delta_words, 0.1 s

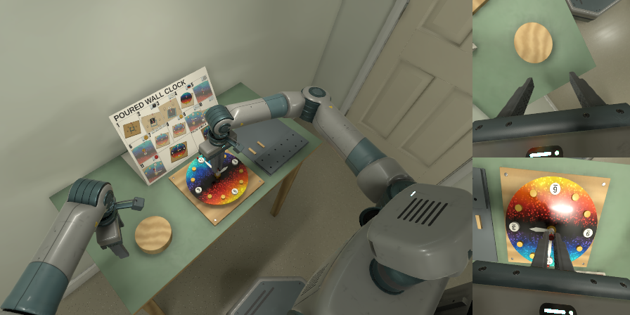R 1 898 595, 0 100 0, -75 0 -66, 12. L -260 825 289, 0 100 0, 36 0 -93, 80. Base. Camera 980, 7 81 58, 100 -8 0

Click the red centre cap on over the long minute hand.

R right 4 down 8 near 3 tipaway 0 close 12 L right 0 B500500500
